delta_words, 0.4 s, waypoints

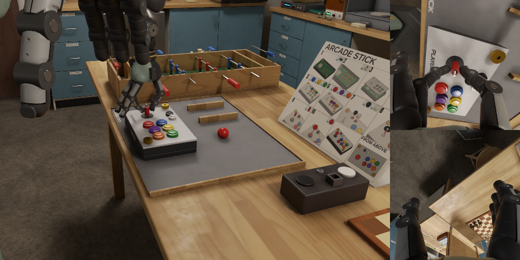R -92 90 310, 0 100 0, 23 0 97, 126, tips 0 -75 145, 23 74 147, 0 74 147, -23 74 147. L -137 420 1025, -1 100 -1, 85 1 53, 15, tips 0 17 145, 23 -84 143, 0 -15 146, -23 -88 141. Base. Camera 507, 1 44 90, 100 -2 0

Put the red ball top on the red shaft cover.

R near 1 tipaway 0 L right 31 up 41 near 7 ccw 5 open 26t500513500i500487491m500487500r500487491 B500500500
